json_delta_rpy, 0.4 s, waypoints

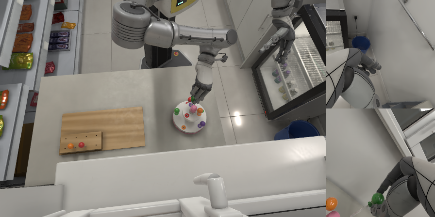R 580 -359 262, 12 -52 -85, 71 -56 44, 12, tips 15 29 134, 17 66 135, 7 49 68, -11 46 60. L 653 -11 340, 30 -69 -66, -60 -67 44, 104, tips 9 10 133, 25 -112 135, 6 -113 135, -11 -113 131. Base. Camera 727 -667 950, -27 24 -93, 63 78 2

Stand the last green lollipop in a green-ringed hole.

{"right": {"position": {"x": 27.3, "y": 75.9, "z": -72.7}, "rotation": {"roll": 0.0, "pitch": 0.6, "yaw": 2.7}, "grip": 0.00, "thumb": {"thumb_x": 0.9, "thumb_y": 15.6, "thumb_z": -3.9}, "index": {"index_x": 2.1, "index_y": -13.7, "index_z": -4.3}, "middle": {"middle_x": -0.1, "middle_y": 0.1, "middle_z": 0.0}, "ring": {"ring_x": 0.0, "ring_y": -0.2, "ring_z": 0.3}}, "left": {"position": {"x": -0.1, "y": 1.3, "z": 0.1}}}
